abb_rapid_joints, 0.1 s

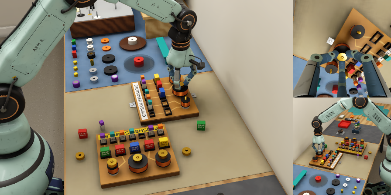R joints -13 28 87 -3 54 -165, 514 119 67, 0 0 -100, -100 1 0, 21, tips 0 -19 147, 16 9 147, -15 9 146. Torso joints 162. Base. Camera 224 -832 809, 14 77 -63, 98 -21 -5
MoveAbsJ [-12.7,28.0,87.5,-2.9,53.8,-165.3], vmax, fine, tool0;
g_MoveTo 20.6;
Set_thumb [0.0,-18.9,146.9];
Set_index [16.3,9.3,146.7];
Set_middle [-15.0,8.5,146.3];
Set_torso [161.8];
Set_base [0.0,0.0,0.0];

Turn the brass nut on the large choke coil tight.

MoveAbsJ [-12.8,28.0,87.6,-2.9,53.8,-165.3], vmax, fine, tool0;
g_MoveTo 3.5;
Set_thumb [0.0,4.0,135.4];
Set_index [-9.6,-5.7,130.2];
Set_middle [7.5,-4.0,131.8];
